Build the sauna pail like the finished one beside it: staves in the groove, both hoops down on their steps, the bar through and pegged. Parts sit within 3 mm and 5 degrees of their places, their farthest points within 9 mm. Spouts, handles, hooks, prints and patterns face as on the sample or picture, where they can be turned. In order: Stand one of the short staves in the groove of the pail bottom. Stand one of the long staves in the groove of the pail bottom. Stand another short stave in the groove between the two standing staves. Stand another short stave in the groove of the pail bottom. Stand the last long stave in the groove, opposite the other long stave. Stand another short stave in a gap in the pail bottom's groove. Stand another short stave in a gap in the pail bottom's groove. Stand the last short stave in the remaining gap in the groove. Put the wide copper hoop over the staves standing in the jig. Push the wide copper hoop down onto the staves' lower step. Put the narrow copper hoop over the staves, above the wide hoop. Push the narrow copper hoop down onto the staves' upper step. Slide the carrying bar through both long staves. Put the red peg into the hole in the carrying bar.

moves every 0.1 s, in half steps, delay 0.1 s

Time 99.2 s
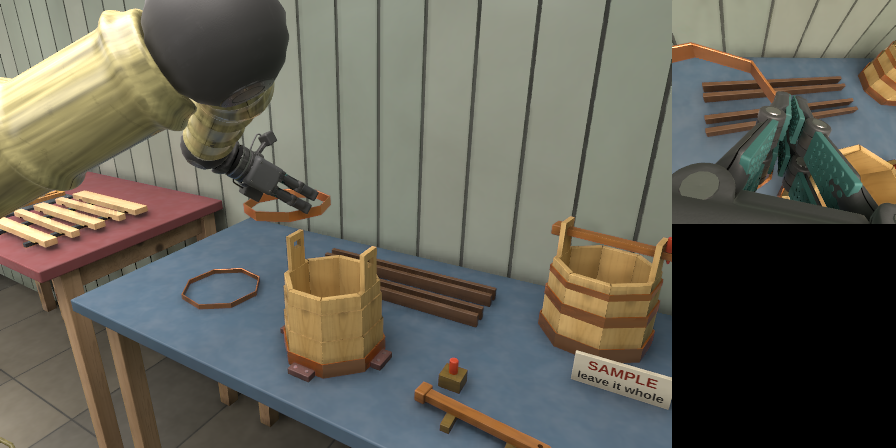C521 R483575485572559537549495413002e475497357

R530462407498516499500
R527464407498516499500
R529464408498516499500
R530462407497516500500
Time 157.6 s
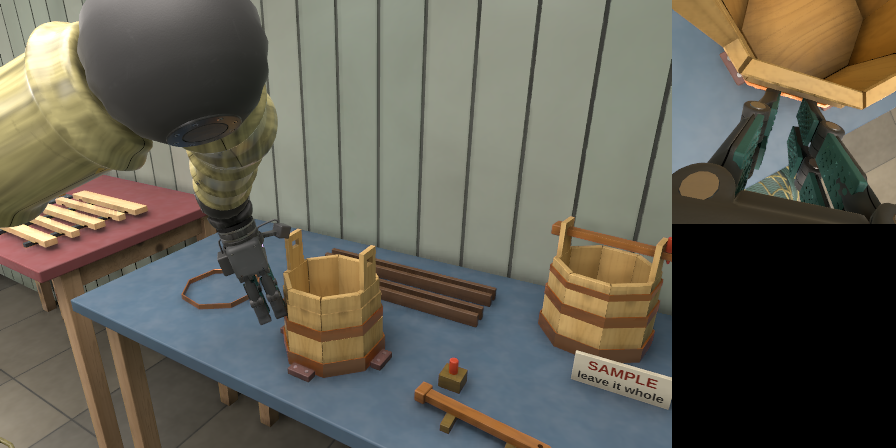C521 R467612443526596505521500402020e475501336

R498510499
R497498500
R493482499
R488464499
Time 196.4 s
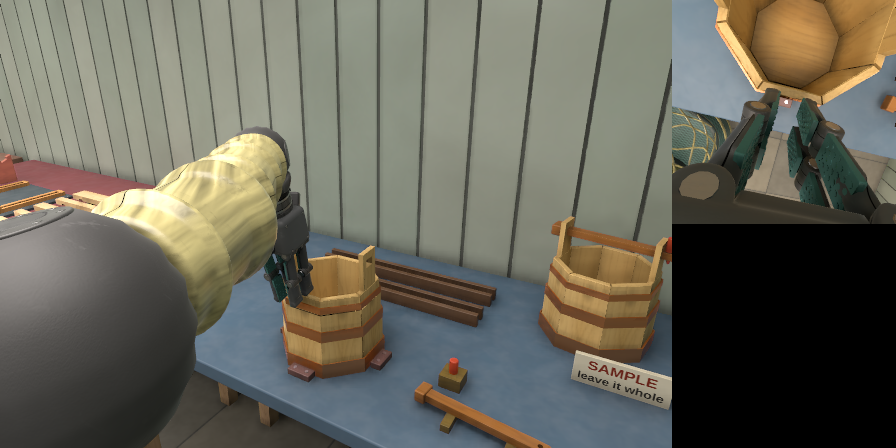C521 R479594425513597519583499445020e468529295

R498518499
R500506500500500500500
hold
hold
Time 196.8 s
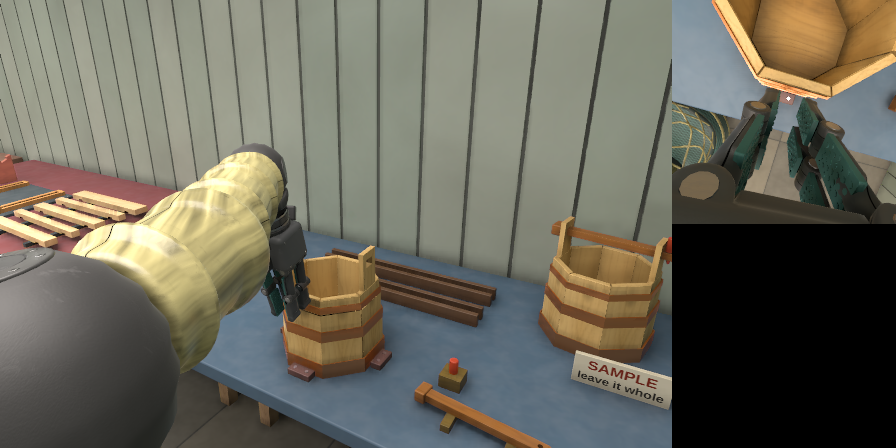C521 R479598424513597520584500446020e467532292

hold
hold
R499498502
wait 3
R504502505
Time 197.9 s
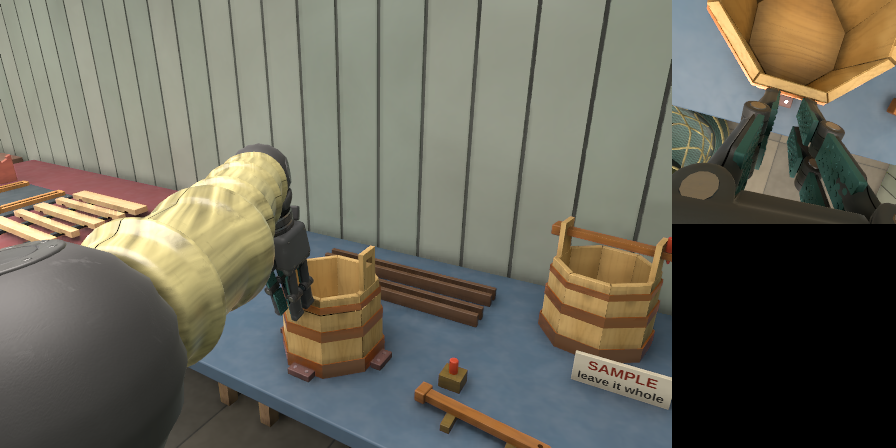C521 R480599425513597520584500446020e468531294

R500548503
R500534503
R500528500
R502526501
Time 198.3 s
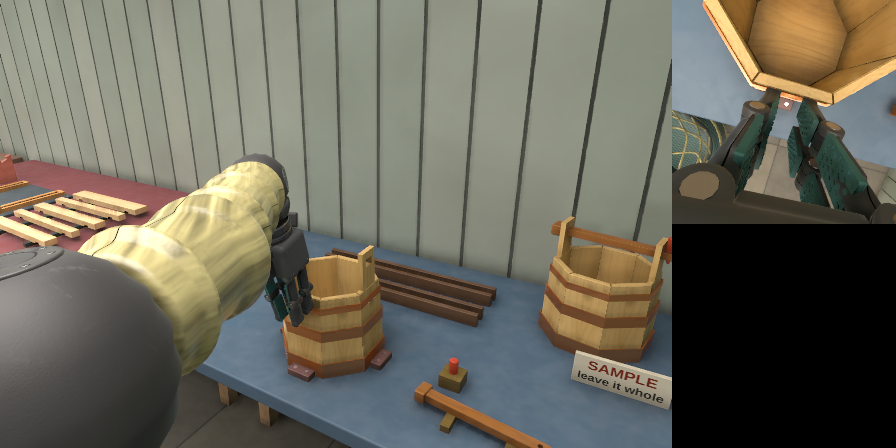C521 R480602425515597522584499446020e468532293

hold
hold
hold
Re506488515
Re505474519
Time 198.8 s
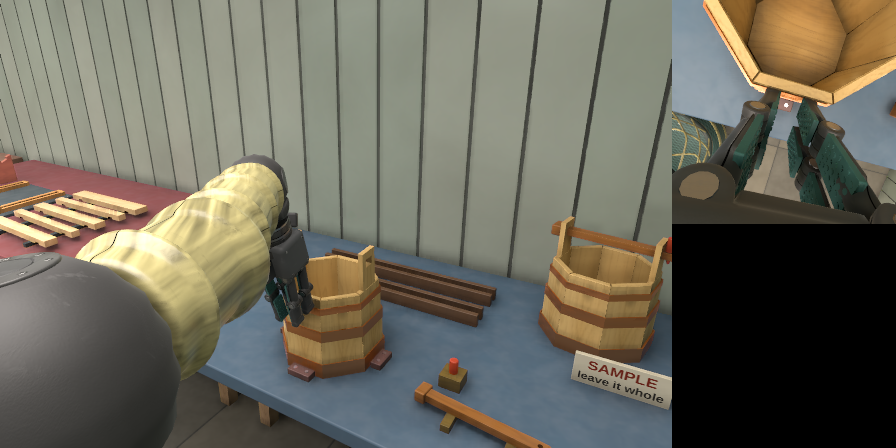C521 R480602425515596522584500446020e468532293

Re504464521
Re503460522
Re502458524
Re502458527
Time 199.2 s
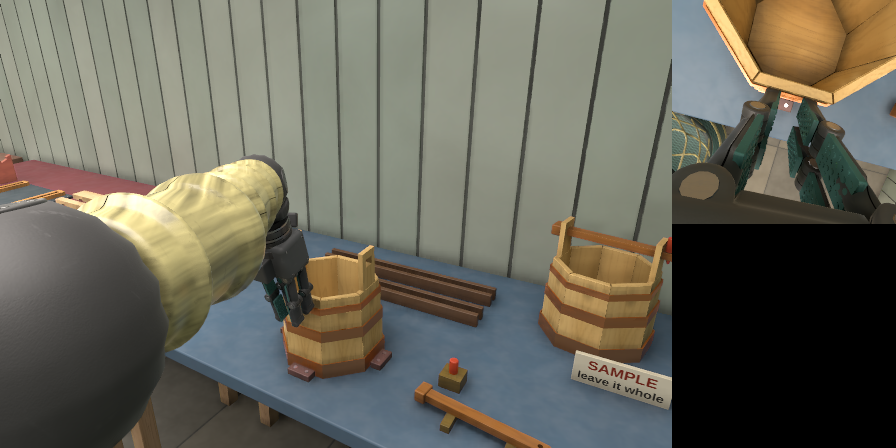C521 R480602425515596522584500446020e467526294

Re501452528
Re499448530
Re499452530
Re499450534
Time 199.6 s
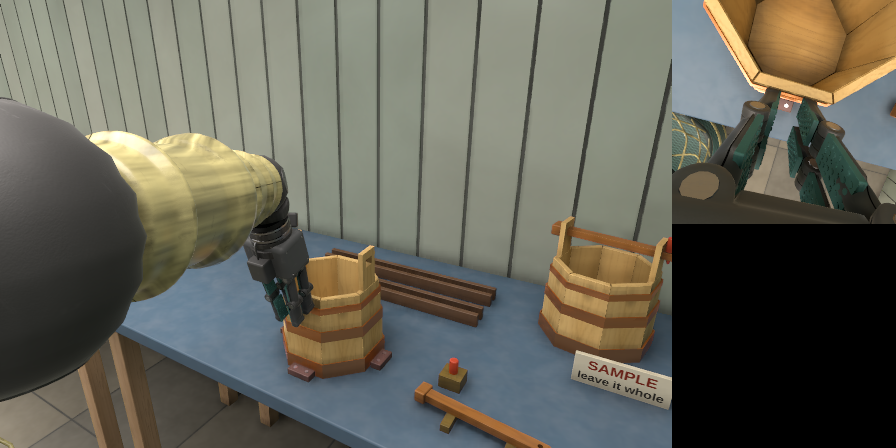C521 R480602425515596522584500446020e465516296

R499526502e498446539
Re496444540
R500526500494498505500e495442542
Re494442546
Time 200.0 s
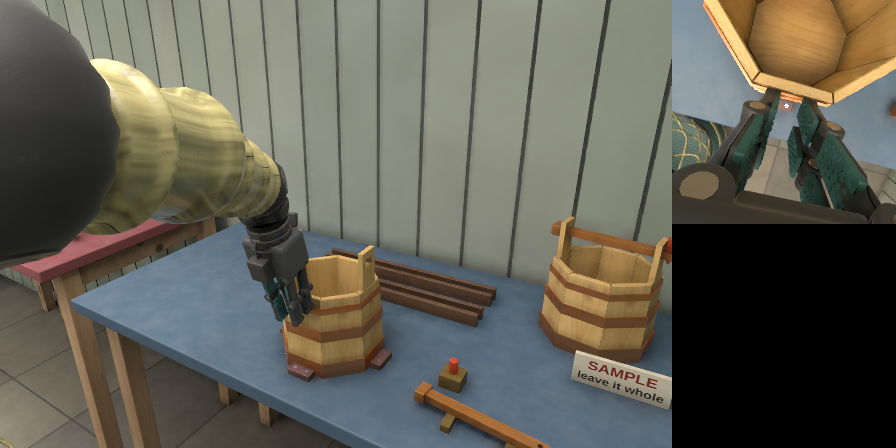C521 R480602425515596522584499446020e463505300

Re498454542
hold
hold
hold
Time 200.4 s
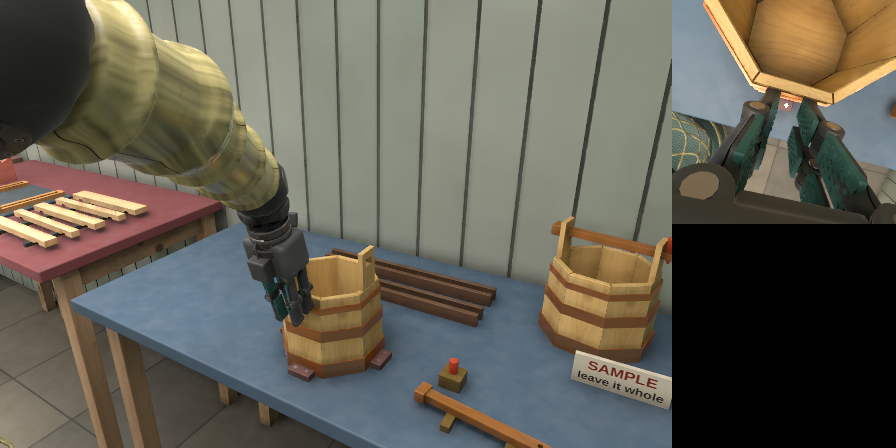C521 R480602425515596522584499446020e461496304

R500512500
R498500499
R496486495
R492468491
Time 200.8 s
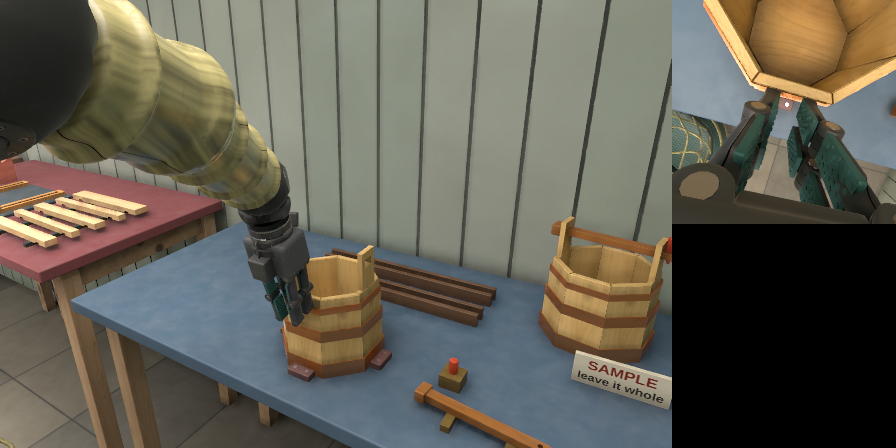C521 R480602425514597522584500446020e460496304

R493448492497502500500
R501442493498504499526
R509458485500512500500
R517480468500524500500
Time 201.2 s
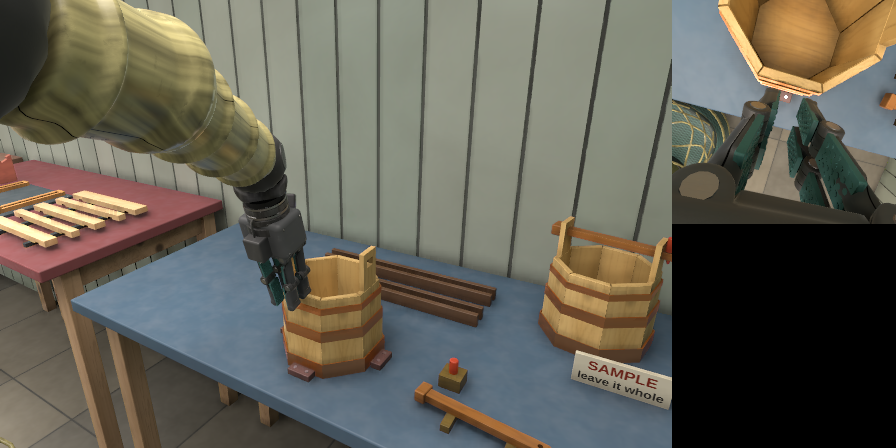C521 R479592423514597520584499445023e457493300

R527502450501536498500
R532518436501546498500
R538524425500554497500
R542526424501556496500
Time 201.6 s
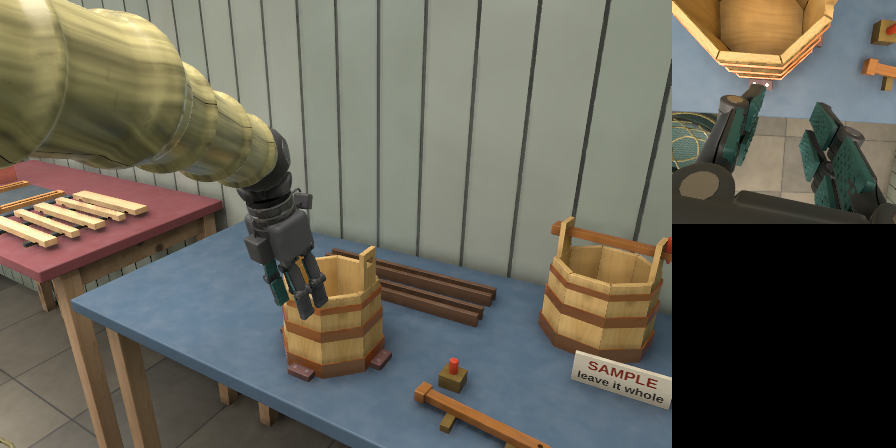C521 R484590415518597517570500429046e453496291

R546526432501558496500
R547526443498560496500
R553526465498560496500e509492517
R555528487499558494500
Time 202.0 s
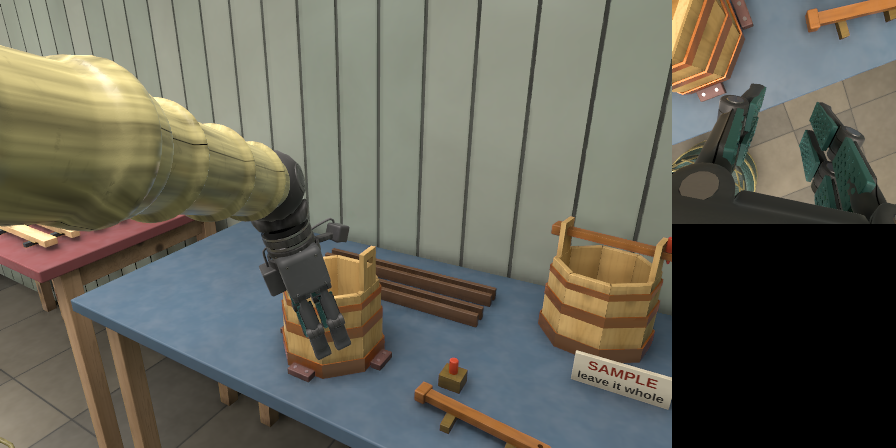C521 R494597397526596508529500404046e450500284

R561526507498558493500
R564526525496560495500
R565526543498558496500
R568528553499556494500
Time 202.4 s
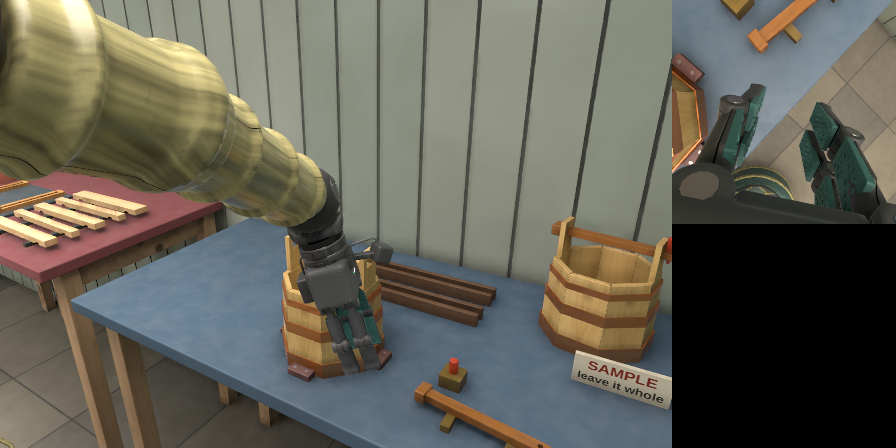C521 R506602397530595496490499401046e457494300

R567532554499554494500
R561540552498550496500
R546552538498538496500
R527564524500524497500
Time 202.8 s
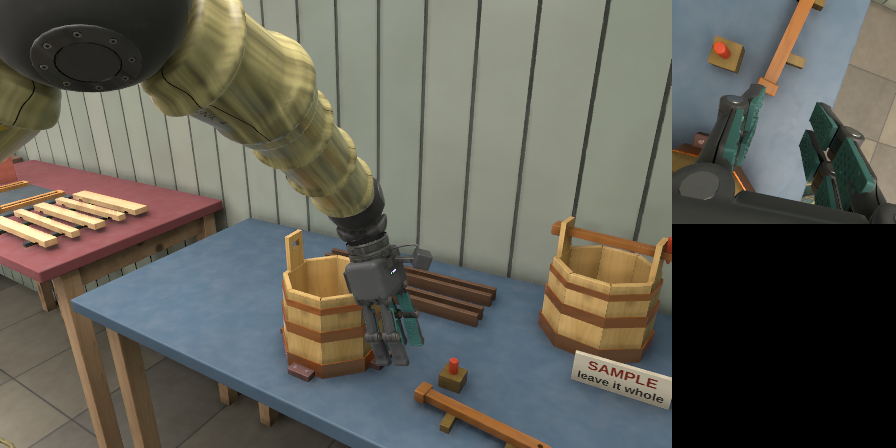C521 R522610409527594481445499416046e467491327

R513556510501512498500
R505538504501504498500
R499518502
hold
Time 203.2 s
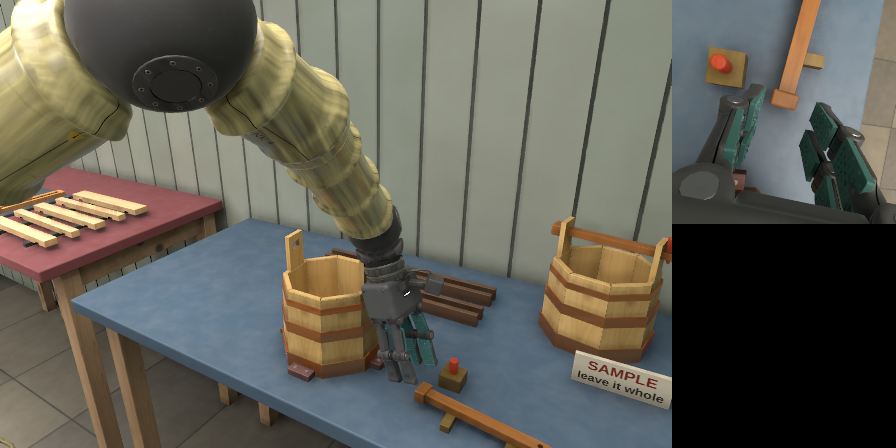C521 R527622412525594477435499424046e472496338

hold
hold
hold
hold
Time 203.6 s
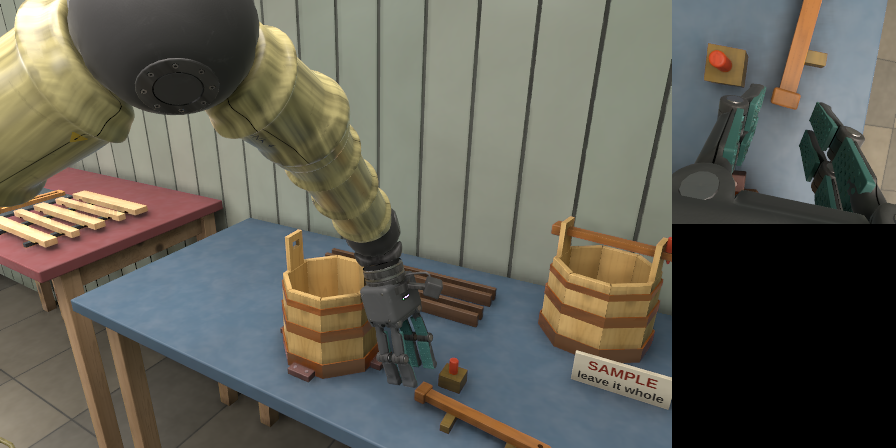C521 R527623412526594478435499424046e473496338

hold
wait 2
R500504500505500504500
R502508501508500509500
R503516500513500513500
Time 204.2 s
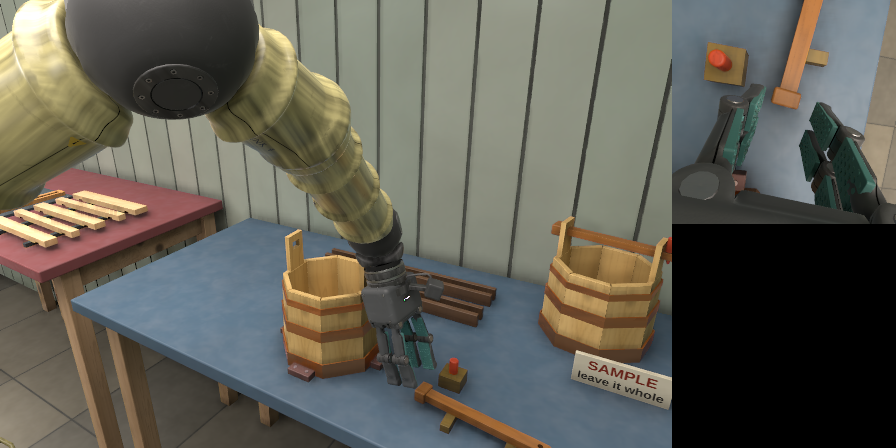C521 R527623412524595480435500424046e473497337

R504524498515500514500
R501524498508500509500
R500518500
R500508503502500501500
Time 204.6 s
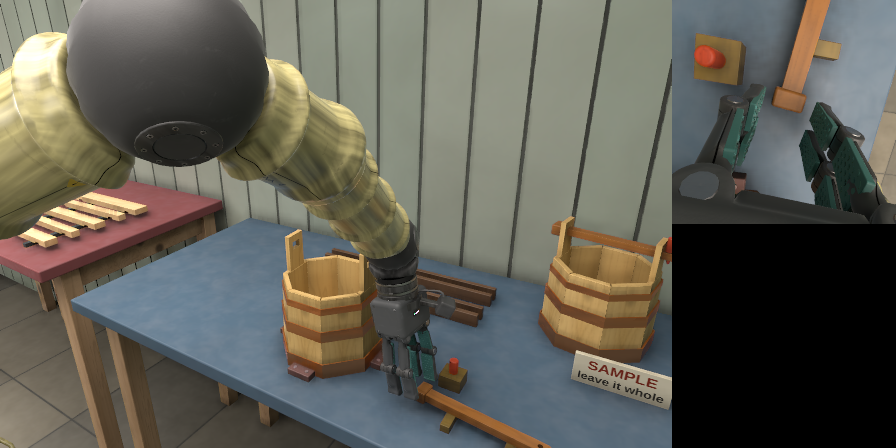C521 R527628412516598487435500424046e474503331

hold
hold
R500500500500500500460
R499500502500500500460
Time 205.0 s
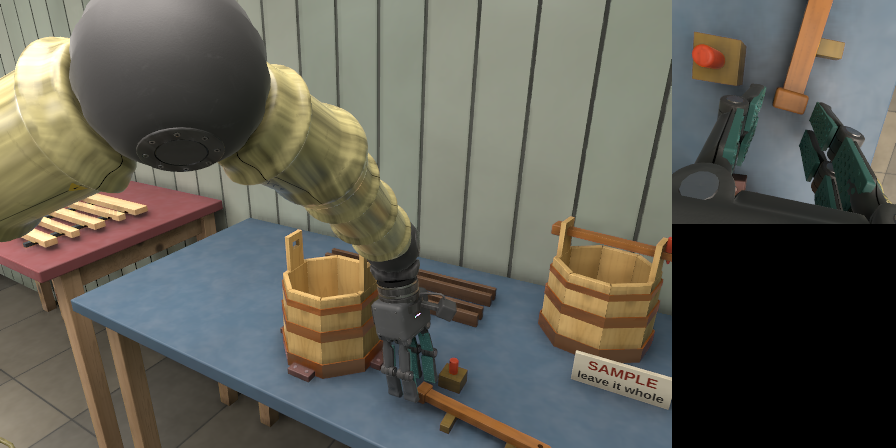C521 R528629412515598488435500424046e475504331

R499498502498500499460
R497498500498500499490
R499500502500500500490
R500500500500500500490
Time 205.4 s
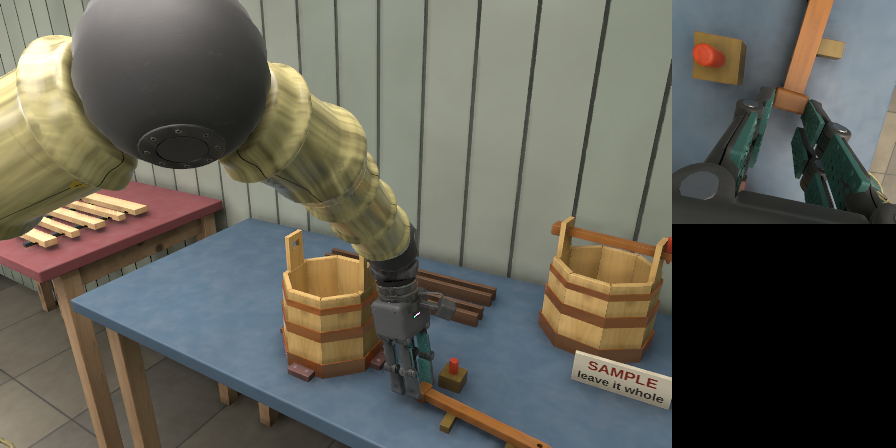C521 R527629412516598487435500424028e475504331

hold
hold
hold
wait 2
R499482502
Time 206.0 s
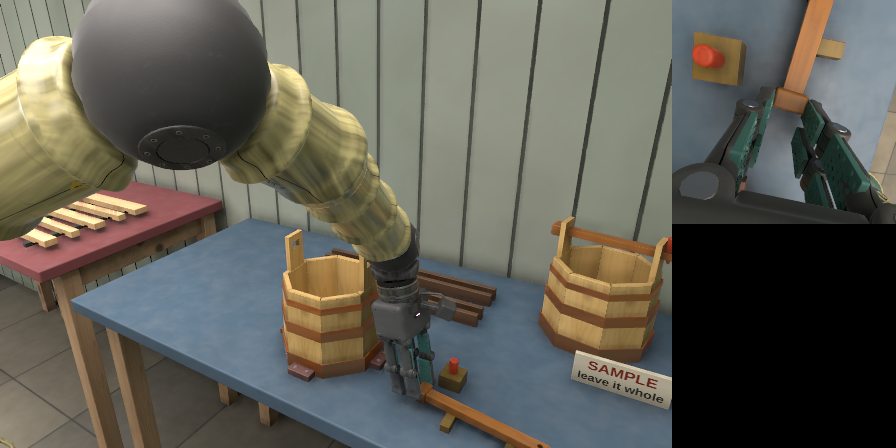C521 R528629412516598487435500424028e475504331

R499460502
R499434502
R497414500
R499394502
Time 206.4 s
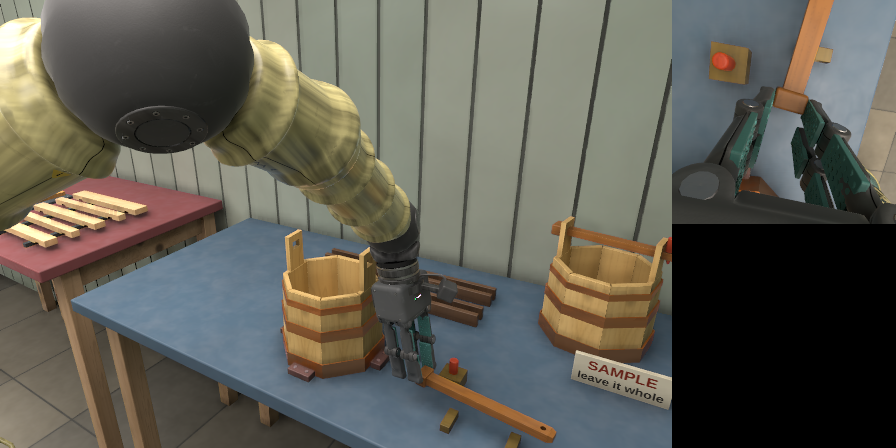C521 R527618412516598487435501424028e473500329

R499384502
R498378503
R492380507e472464478
R479388517
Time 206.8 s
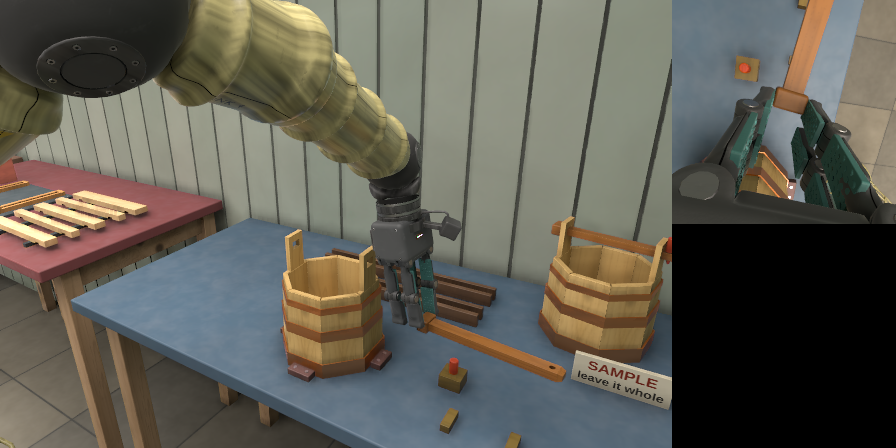C521 R527593413516598488436501424028e466491323

R464400530500498500500
R442420549
R421448563497498500500
R410474570497496500500
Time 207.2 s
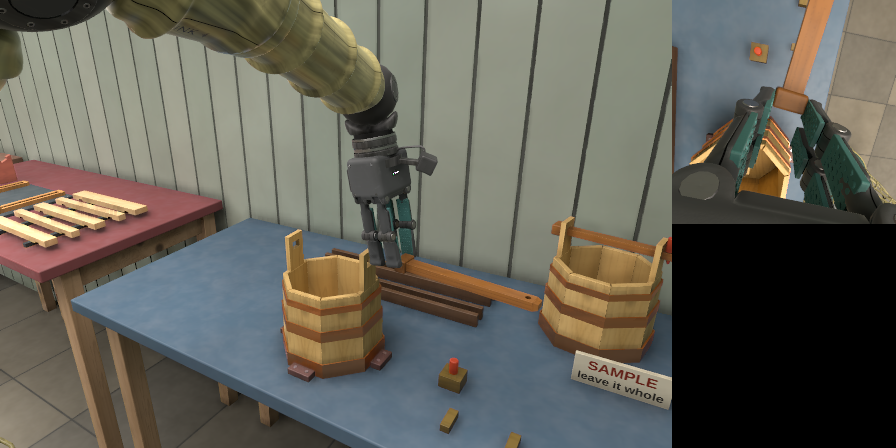C521 R517573420516598488436501423028e460483322

R407492574500496500500
R405500576502496501500
R404502575502496501500
R404502575502496501500
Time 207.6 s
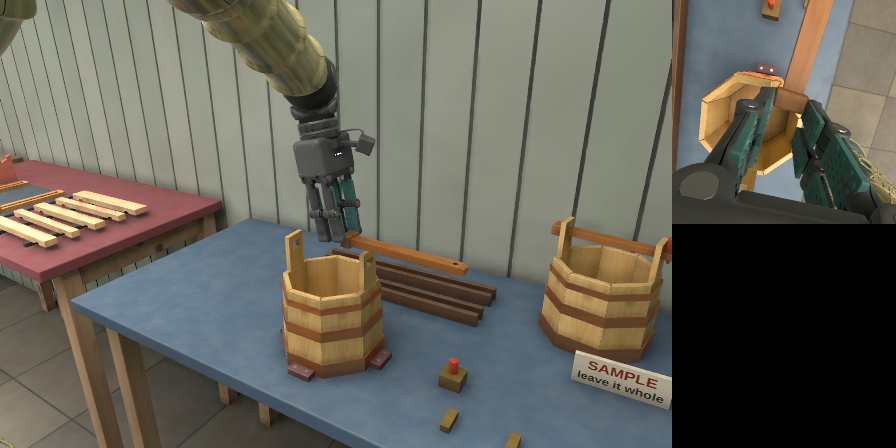C521 R496571436517598488439500421028e457474333

R404500575500496500500e492478565
R403500576500496500500e492478569
R407502574500496503500e488476574
R407502574500496503500e483476578
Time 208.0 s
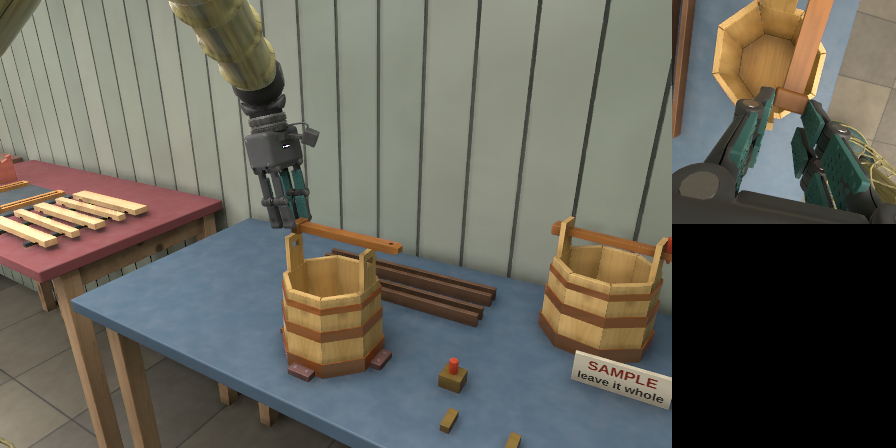C521 R475571453518598488441501419028e455468348

R405502576502496501500e480478581
R405502576502496501500e477480581
R405500576502496501500e475482584
R403502576502496501500e474486586
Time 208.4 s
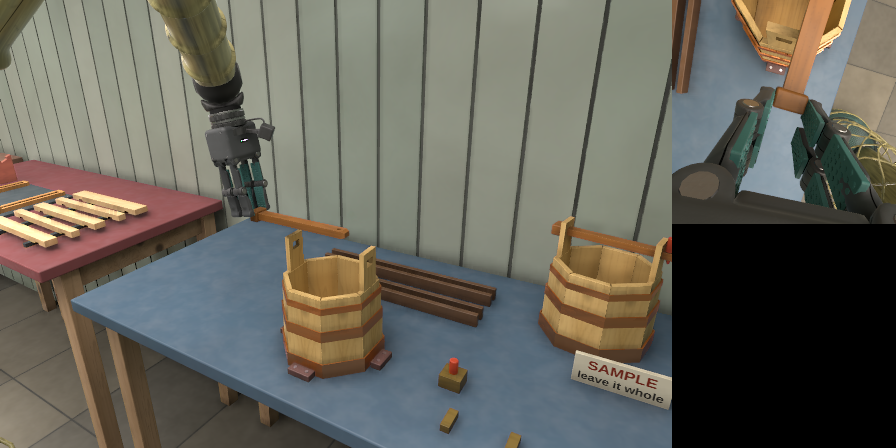C521 R457571467517598488443500418028e450462366

R405502576500496500500e471488586
R408502573500496500500
R412502571
R427510557502498501500
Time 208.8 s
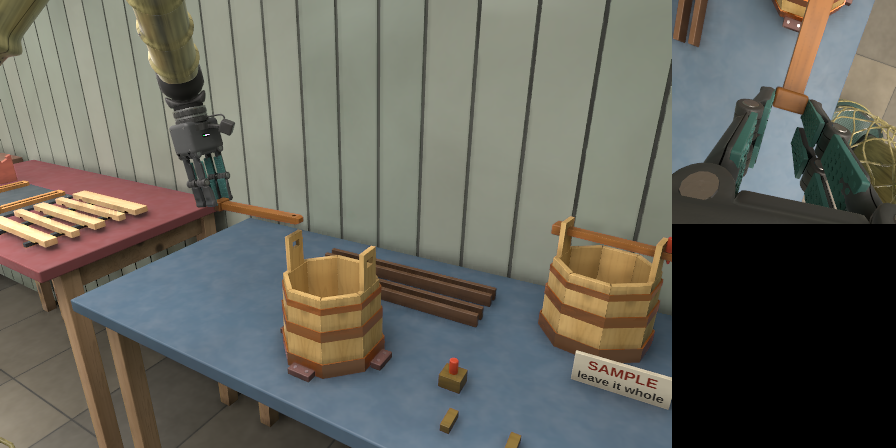C521 R434572486518598488446500416028e443459386

R447522542502496501500
R470542525
R490556510
R508548496
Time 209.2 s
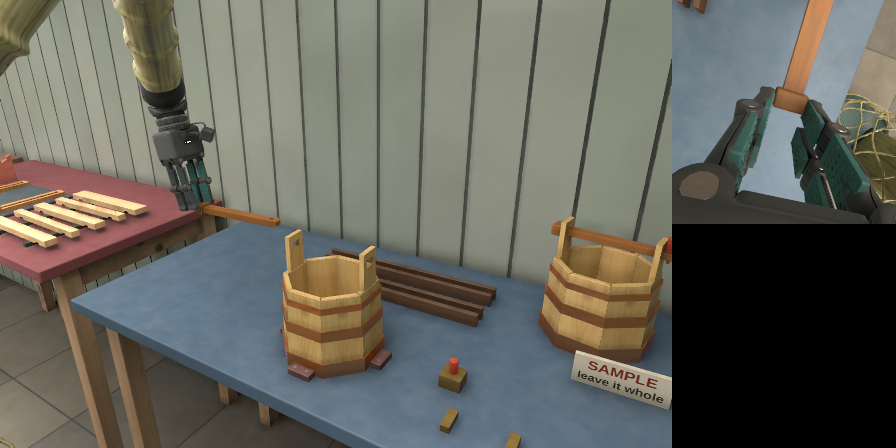C521 R423579494518598489448500415028e438460399

R520528488
R524512483
R522502484
R515500491
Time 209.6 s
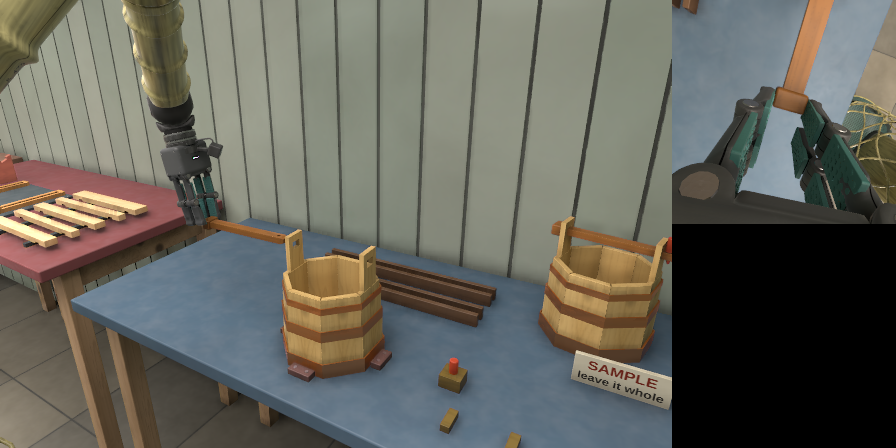C521 R428585491518598490447500415028e441462400

hold
hold
hold
R502498497
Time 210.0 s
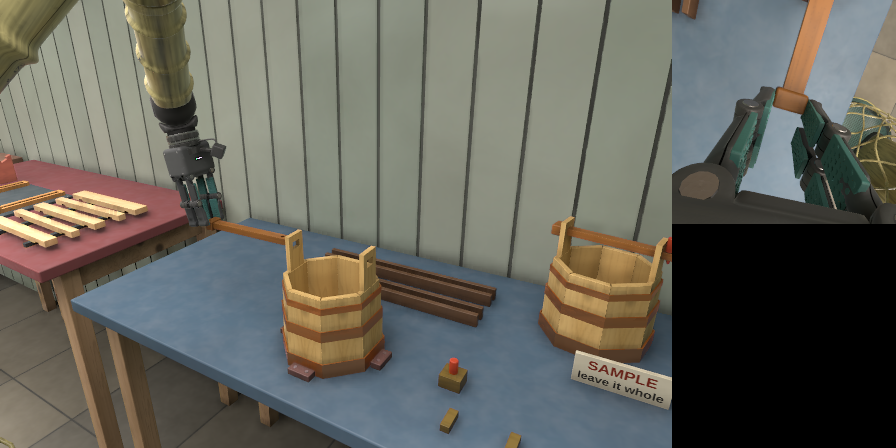C521 R429585491518598489448500415028e441462399

R505500494
R508500493
R508500493
hold
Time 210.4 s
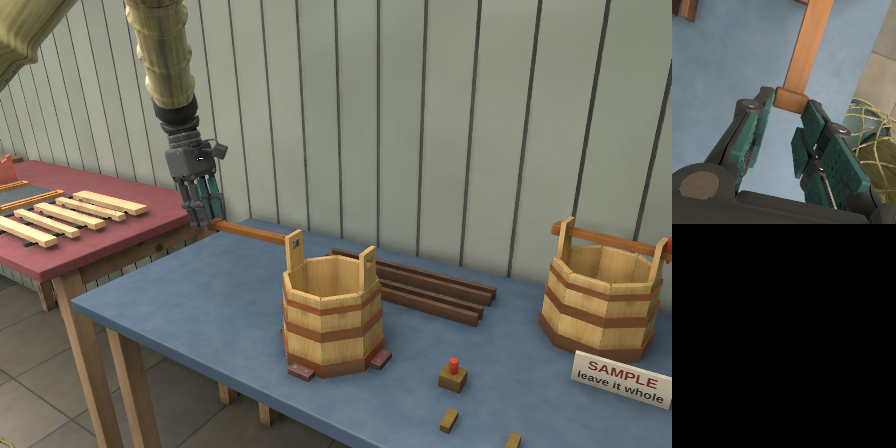C521 R430585489518598490448500415028e442462398

hold
hold
R502498501500500503500
hold
R504500498
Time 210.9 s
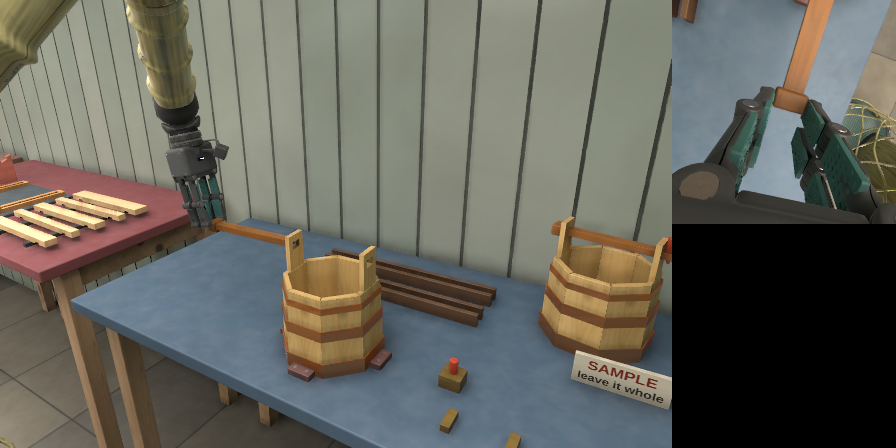C521 R430585489518598490448500415028e443463397

R505500496
R506500495
R511500493
R511500493
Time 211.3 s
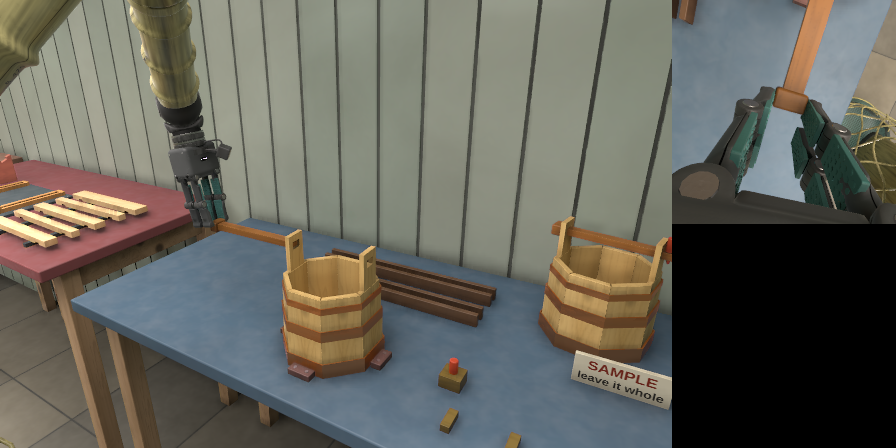C521 R432585488516598490448500415028e444463395

R509498495
R509498495
R509500495
R509500495
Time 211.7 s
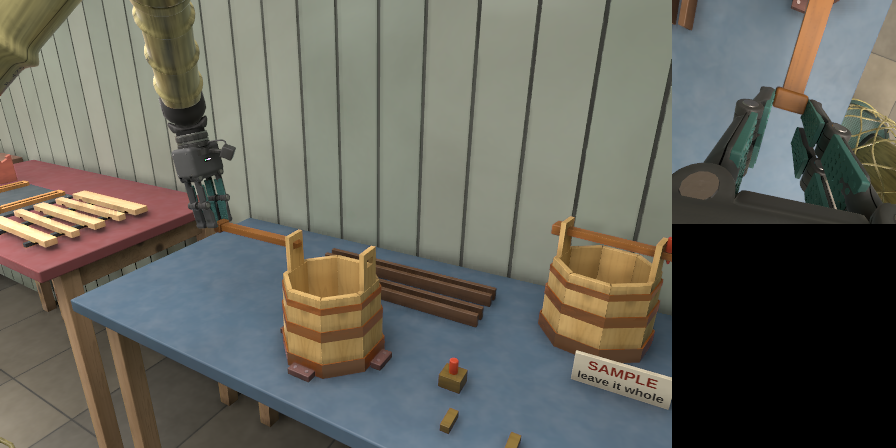C521 R434584487516598490448500415028e444463394

R508500493
R506500495
hold
hold
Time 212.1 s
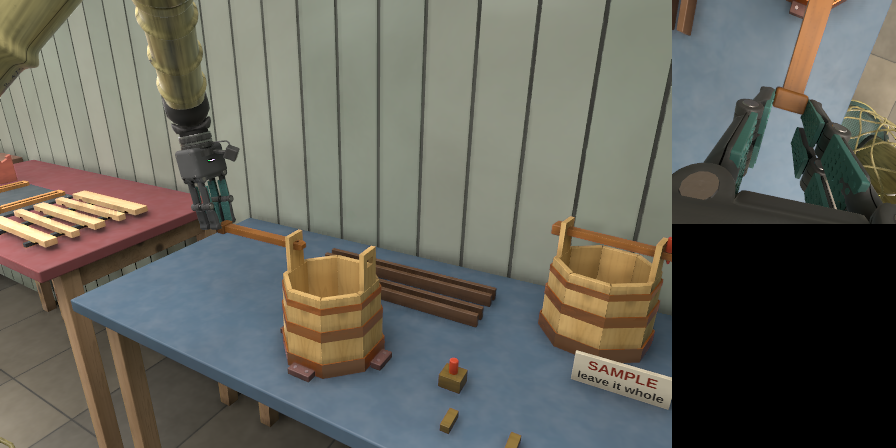C521 R436585486516598490447500415028e445463392

hold
R511498493
R525498484
R536500477e520510468
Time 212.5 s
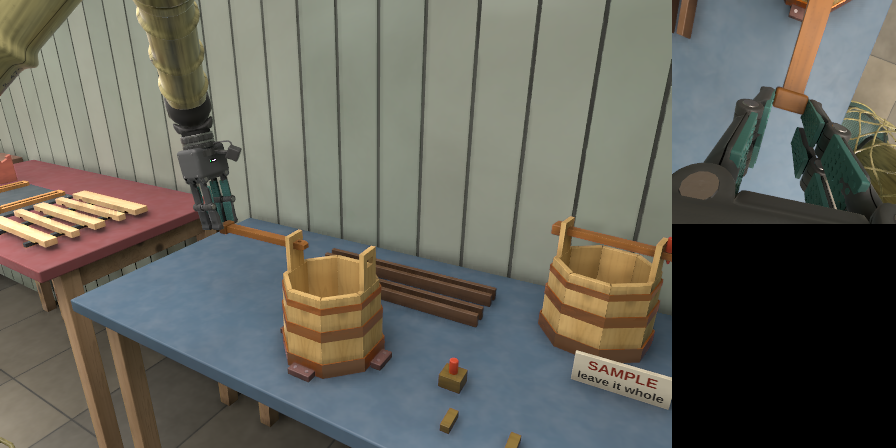C521 R438584484517598490448500415028e446463391

R541500474
R542500472
R541500474
R540500475
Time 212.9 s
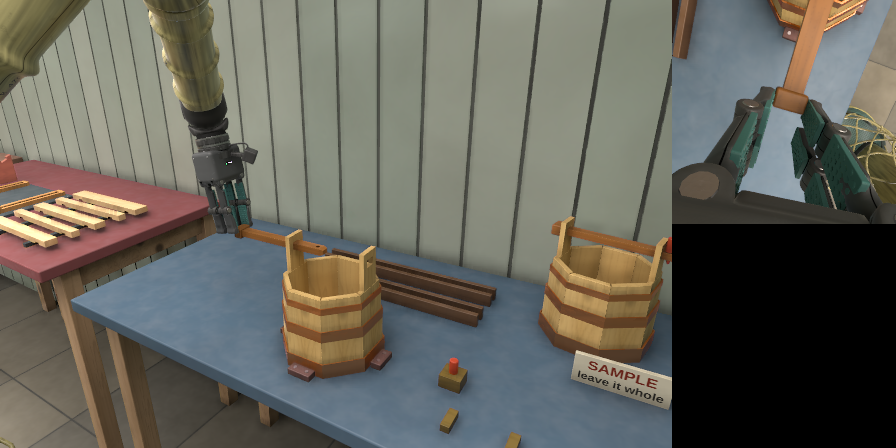C521 R447585479516598490448500415028e450465384

R541500474
R542500472
R540500475
R534500479
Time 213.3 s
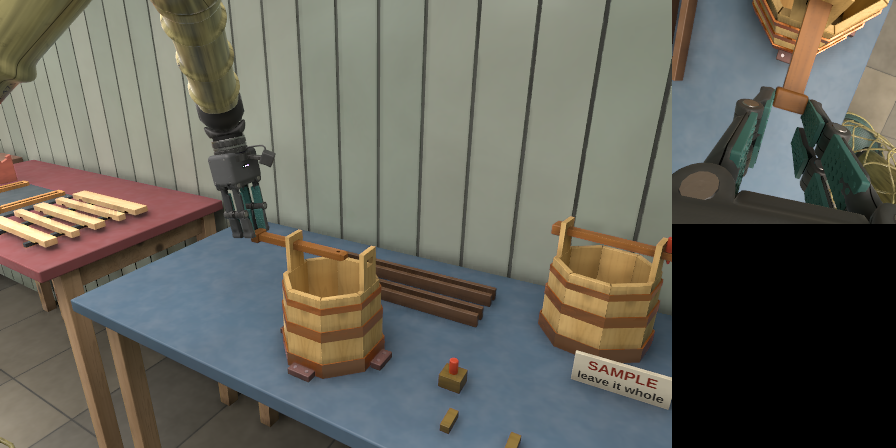C521 R455585473516598490448500415028e453467376

R526500482
R515500491
hold
hold
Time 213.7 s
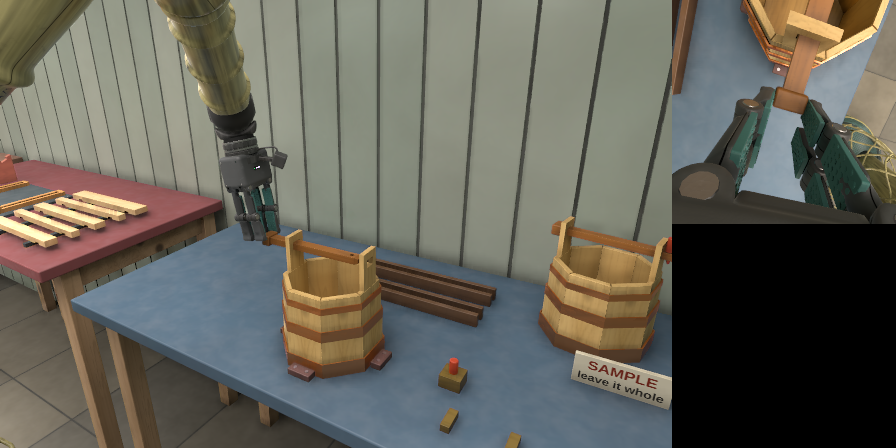C521 R461585470516598490448500415028e454468372

hold
hold
R502498497
R506498495
R509500495
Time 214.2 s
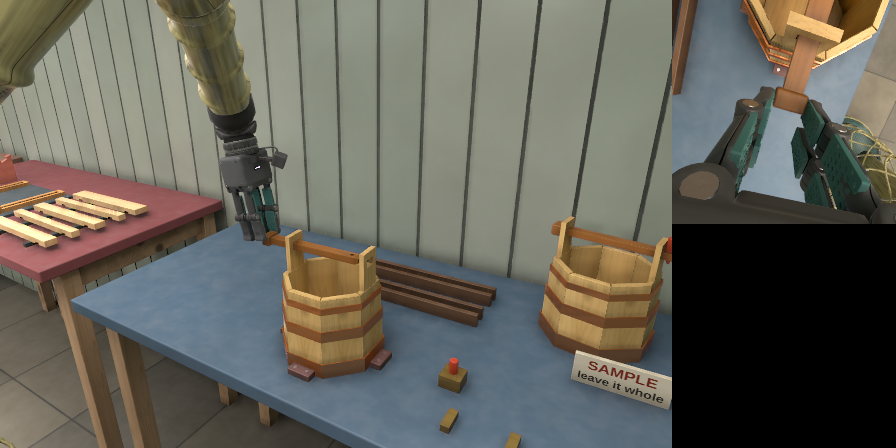C521 R461585469517598490448500415028e454468372

R509500495
R509500495
R509500495
R509500495
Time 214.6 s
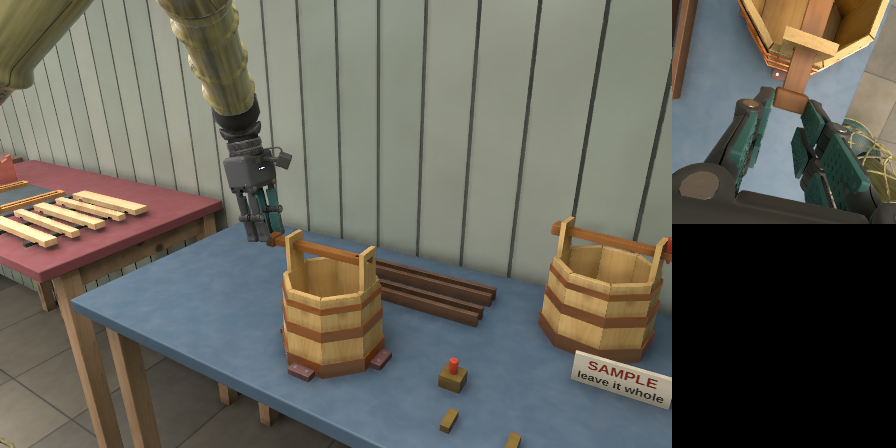C521 R464585468516598490448500415028e455468370

R506500495
R506500495
R508498493
R509498495
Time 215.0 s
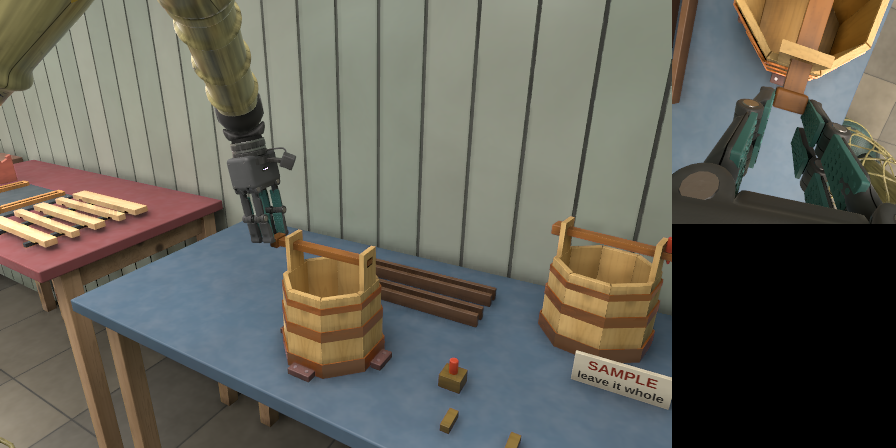C521 R465585467517598490448500415028e456469369

R509500495
R509500495
R509500495
R508500493
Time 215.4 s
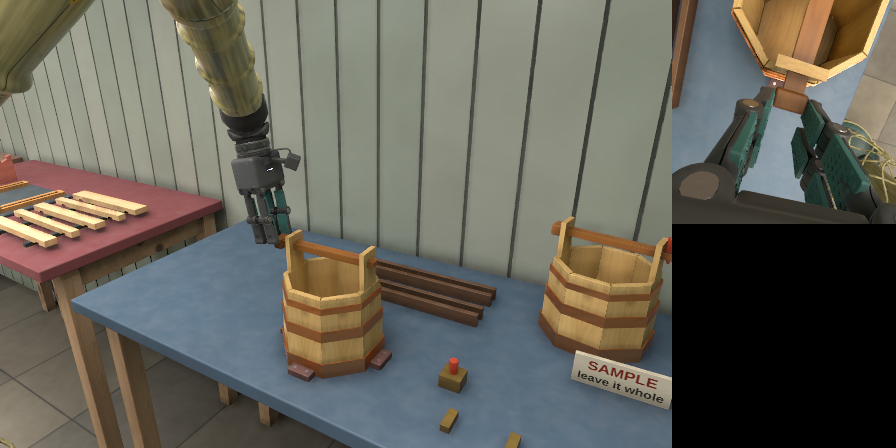C521 R468585466516598490448500415028e456469367

R508500493
R509500495
R508500496
R504500498
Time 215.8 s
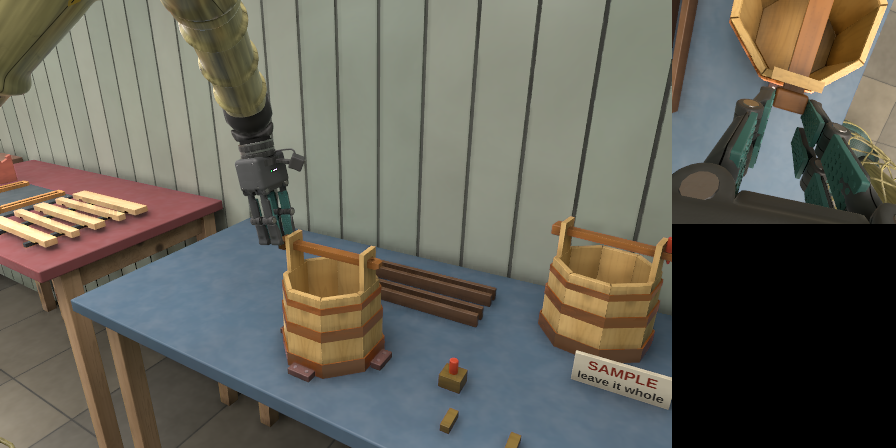C521 R469585464516598490448500415028e457470365

hold
hold
R500500500500500500515
hold
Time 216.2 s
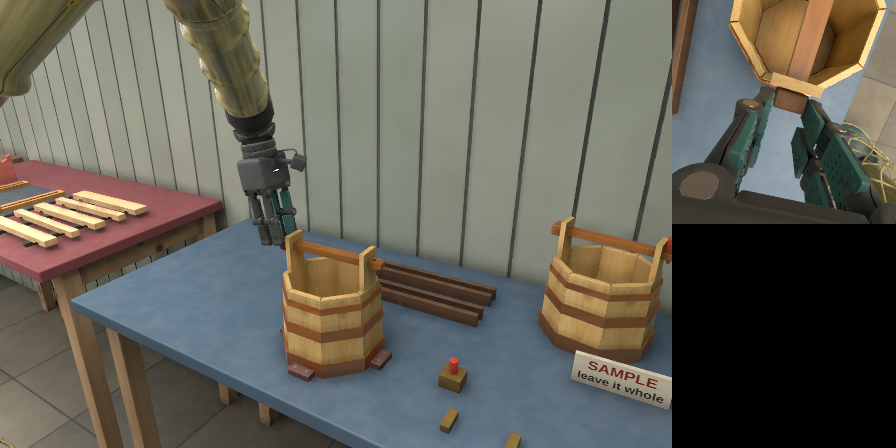C521 R470585464517598490448500415028e457470365

hold
hold
R500496500
R500482500
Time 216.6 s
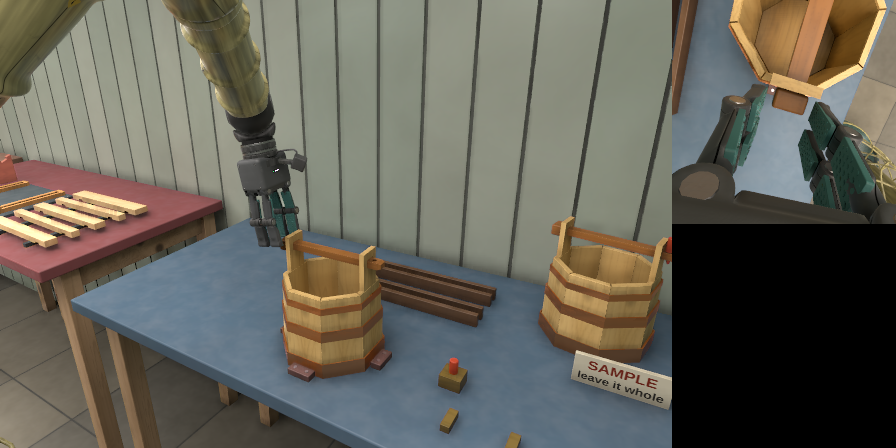C521 R470585464516598490447500415044e457470365

R500464497
R503444490502494501500
R507434478502486501500
R518450458500476500500e503506428
